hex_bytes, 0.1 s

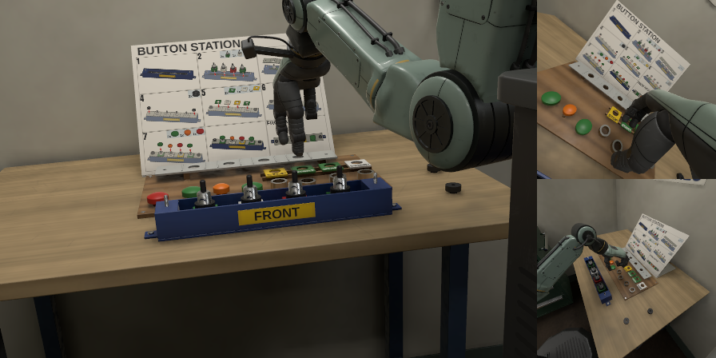R 28 236 999, 0 100 1, -13 -1 99, 61, tips 19 16 149, 31 97 150, 8 97 150, -13 48 79. Base. Camera 331, -2 29 96, 100 7 0

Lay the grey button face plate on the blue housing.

86A8FE83A80680480F680800800800800800800800800800800800800800800800
